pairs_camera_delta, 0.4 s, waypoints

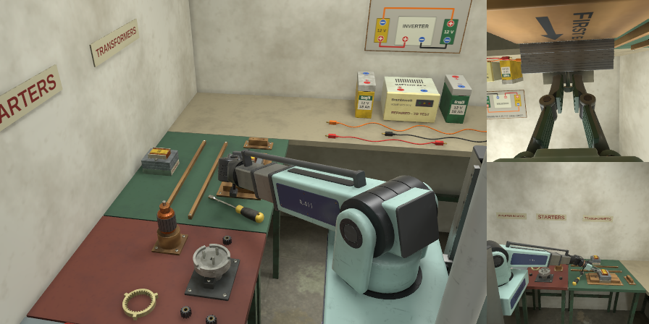R 0 1 1555, 19 -10 98, -98 -9 18, 11. Base. Camera 890, -3 -86 -51

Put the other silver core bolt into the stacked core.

position x=+0 y=+1 z=+0 rotation rx=-0.1 ry=+0.0 rz=+0.0 grip=+15 | base forward=+0 left=+0 turn_left=+0.0
